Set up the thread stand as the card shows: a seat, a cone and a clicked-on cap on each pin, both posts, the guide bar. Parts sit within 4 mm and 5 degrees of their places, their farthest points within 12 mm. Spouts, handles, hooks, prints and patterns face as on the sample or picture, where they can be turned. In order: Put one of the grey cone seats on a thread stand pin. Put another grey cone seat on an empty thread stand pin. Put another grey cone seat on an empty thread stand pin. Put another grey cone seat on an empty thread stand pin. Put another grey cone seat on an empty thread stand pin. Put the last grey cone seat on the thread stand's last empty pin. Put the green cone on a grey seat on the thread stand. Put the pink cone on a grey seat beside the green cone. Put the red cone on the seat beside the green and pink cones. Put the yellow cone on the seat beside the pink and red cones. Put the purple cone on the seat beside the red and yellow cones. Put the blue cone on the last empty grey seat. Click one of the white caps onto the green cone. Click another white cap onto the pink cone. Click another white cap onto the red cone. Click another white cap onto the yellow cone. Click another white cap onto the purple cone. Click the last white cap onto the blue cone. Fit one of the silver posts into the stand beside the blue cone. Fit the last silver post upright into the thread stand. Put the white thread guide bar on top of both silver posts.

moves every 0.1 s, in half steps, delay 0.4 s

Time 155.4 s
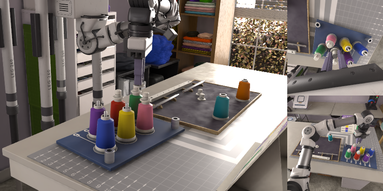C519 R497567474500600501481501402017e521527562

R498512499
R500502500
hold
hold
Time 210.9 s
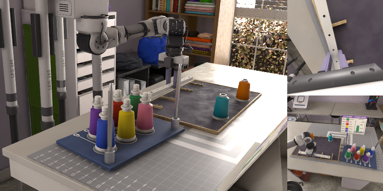C519 R531597570500600500580500440021e519548659

R476452394
R477458392500502500500
R475460391
R475462391497502501500
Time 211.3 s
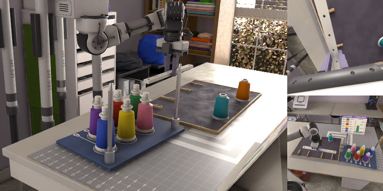C519 R527581554500600500580500440021e527537643

R475460391
R477460392498502499500
R475460391
R476462394
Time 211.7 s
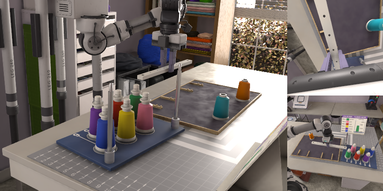C519 R522572532500600501579501439021e532529620

R476462394500502500500
R477460392
R475460391498502499500
R475464391
